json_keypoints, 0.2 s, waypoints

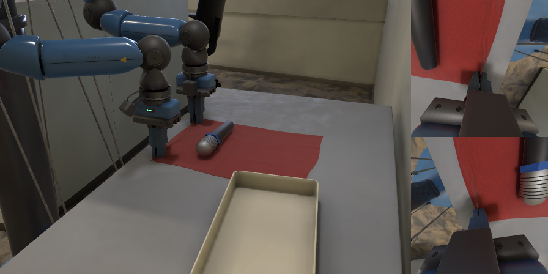R 337 -101 13, 0 0 -100, 99 -17 0, 2. L 372 115 13, 0 0 -100, -98 18 0, 8. Base. Camera 631 -904 428, -20 89 -41, 98 22 -1
{"right": {"points": [336.8, -100.7, 133.1, 326.0, -98.7, 13.1, 347.9, -102.4, 13.1]}, "left": {"points": [371.2, 115.0, 133.1, 358.2, 117.8, 13.0, 385.4, 112.9, 13.1]}, "base": [0.0, 0.0, 0.000]}

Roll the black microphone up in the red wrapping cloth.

{"right": {"points": [338.3, -101.2, 129.9, 326.3, -99.3, 9.9, 350.0, -103.4, 9.9]}, "left": {"points": [372.7, 115.3, 130.9, 358.9, 118.1, 10.9, 386.7, 113.2, 10.9]}, "base": [-0.1, 0.2, 0.000]}
